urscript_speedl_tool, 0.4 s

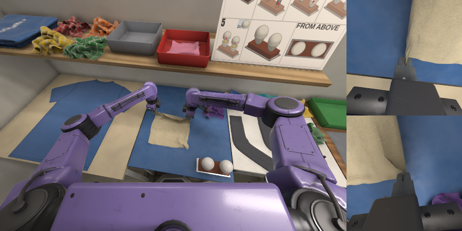R 103 648 396, 0 100 0, 20 0 98, 2. L -125 648 441, 0 100 0, -20 0 -98, 2. Base. Head 0 57. Camera 695, 0 84 54, 100 0 0

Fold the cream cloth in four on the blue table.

speedl(in_tool([-0.005, -0.092, -0.047, 0.02, 0.00, -0.02]), a=5) # right
rq_move(247) # right
speedl(in_tool([0.006, 0.094, -0.048, -0.01, 0.00, -0.02]), a=5) # left
rq_move(247) # left
set_base([0.000, 0.000, 0.000])
set_head([0.00, 0.00])
